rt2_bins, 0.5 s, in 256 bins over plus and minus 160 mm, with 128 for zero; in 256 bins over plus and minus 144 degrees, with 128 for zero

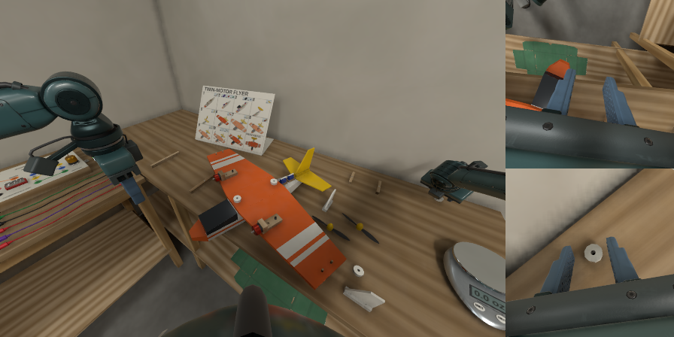R 555 -687 36, 31 -64 -70, -90 -43 0, 42. L 390 267 210, 1 -1 -100, 67 74 0, 36. Base. Head 0 38. Camera 116 0 494, 79 0 -62, 0 -100 0

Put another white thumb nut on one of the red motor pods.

0 128 128 118 128 128 128 158 128 128 128 128 128 128 172 128 128 128 128 128
